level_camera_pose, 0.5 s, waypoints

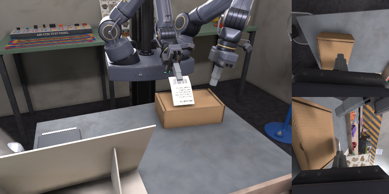R 120 339 782, 16 49 -86, 10 -87 -48, 0. L 245 349 766, -23 97 -9, 18 -5 -98, 0. Base. Camera 495, 0 47 88, 100 1 0
R530585445516549414510413452000 L561587441477597491518495402000 B500500500

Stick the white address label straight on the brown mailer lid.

R534585447515550415509413451000
